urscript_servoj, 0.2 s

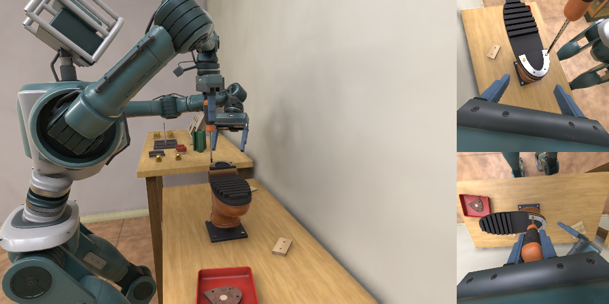R joints 134 28 -108 101 -52 87 67, 395 -88 370, 0 2 -100, 2 100 2, 27. L joints 87 14 -77 67 -63 92 106, 473 -30 255, -37 -44 -82, -76 64 1, 90. Torso joints 329. Base. Camera 101 -932 469, 37 90 -23, 92 -39 -3
servoj([2.3355, 0.4931, -1.8882, 1.7644, -0.9008, 1.5223, 1.1663]) # right
rq_move(192) # right
servoj([1.5236, 0.2391, -1.3459, 1.1751, -1.1013, 1.5980, 1.8548]) # left
rq_move(45) # left
set_torso([0.329])
set_base([0.000, 0.000, 0.0000])

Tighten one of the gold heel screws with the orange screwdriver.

servoj([2.2731, 0.5054, -1.8102, 1.7550, -0.9413, 1.5767, 0.6961]) # right
rq_move(255) # right
servoj([1.5252, 0.2385, -1.3451, 1.1743, -1.1000, 1.5998, 1.8558]) # left
set_torso([0.328])
set_base([0.000, 0.000, -0.0003])
